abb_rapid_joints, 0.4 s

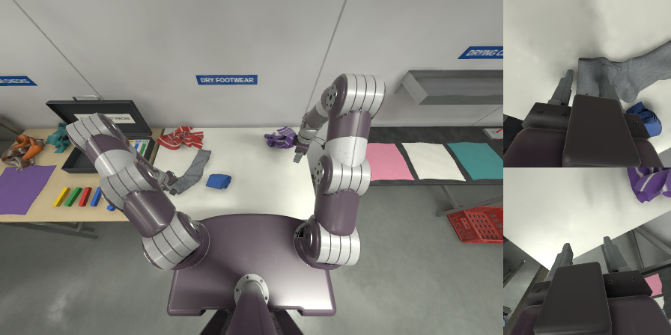R joints 5 51 -12 113 0 28 -75, 470 -226 1013, 1 0 -100, 94 -35 1, 60. L joints 41 63 1 114 117 11 -121, 366 402 879, 20 -5 -98, 59 -79 16, 51. Torso joints 832. Base. Head 0 60. Camera 9 0 1691, 50 0 -87, 0 -100 0
T_ROB_R: MoveAbsJ [5.3,50.7,-12.2,113.0,0.0,27.9,-75.0], vmax, fine, tool0;
T_ROB_R: g_MoveTo 60.1;
T_ROB_L: MoveAbsJ [40.9,62.8,0.8,114.4,117.4,11.2,-120.9], vmax, fine, tool0;
T_ROB_L: g_MoveTo 50.9;
Set_torso [831.9];
Set_base [0.0,0.0,0.0];
Set_head [0.0,60.0];

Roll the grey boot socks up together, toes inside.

T_ROB_R: MoveAbsJ [5.3,50.8,-12.3,112.8,0.0,28.1,-75.0], vmax, fine, tool0;
T_ROB_L: MoveAbsJ [42.6,65.3,-1.6,114.7,108.4,15.4,-113.2], vmax, fine, tool0;
T_ROB_L: g_MoveTo 22.2;
Set_base [0.0,-0.1,0.0];
